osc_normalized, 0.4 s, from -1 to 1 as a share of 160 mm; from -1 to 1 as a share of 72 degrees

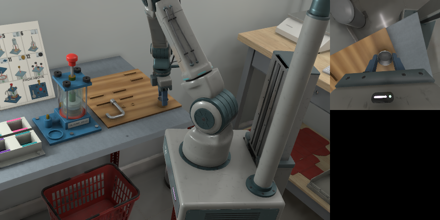R 138 -399 887, -14 -2 -99, -14 99 0, 42. Base. Camera 406 967 1750, -17 -82 -55, -99 13 12

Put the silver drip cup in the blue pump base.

[0.006, 0.000, 0.404, 0.000, 0.000, 0.000, 0.28, 0.000, 0.000, 0.000]
